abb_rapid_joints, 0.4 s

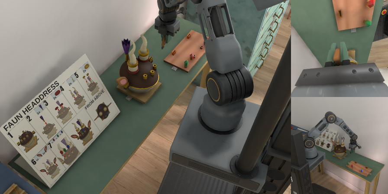R joints 46 39 100 -2 40 -123, 387 -347 147, 0 -3 -100, -98 20 0, 9. Torso joints 517. Base. Camera 32 754 1152, 24 -58 -78, -92 -38 0
MoveAbsJ [46.2,38.7,99.9,-1.8,40.5,-123.0], vmax, fine, tool0;
g_MoveTo 8.6;
Set_torso [517.2];
Set_base [0.0,0.0,0.0];

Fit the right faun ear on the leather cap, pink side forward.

MoveAbsJ [36.5,31.6,107.3,-3.8,40.0,-111.8], vmax, fine, tool0;
g_MoveTo 5.8;
